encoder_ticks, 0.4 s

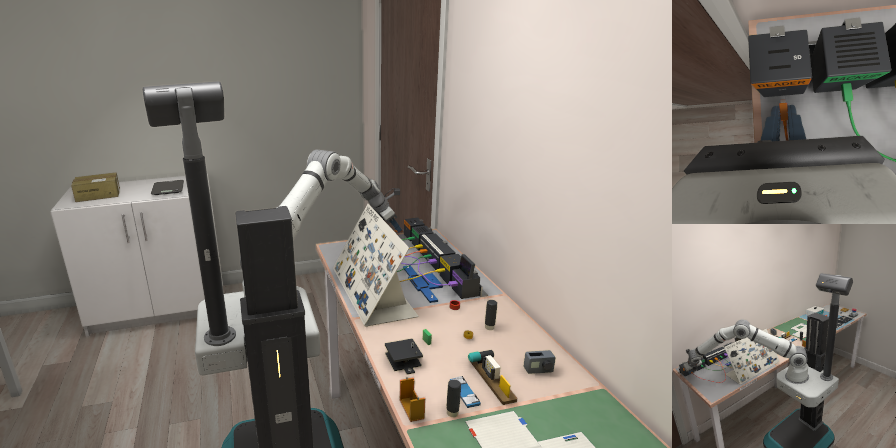R joints 45 54 72 -42 36 76, 534 -595 51, 0 -56 -83, -100 -1 1, 11. Torso joints 453. Base. Camera -1306 59 900, 90 -19 -39, -22 -98 -3
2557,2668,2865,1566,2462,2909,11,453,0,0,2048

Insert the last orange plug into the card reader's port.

2567,2680,2834,1593,2469,2873,0,453,0,0,2048
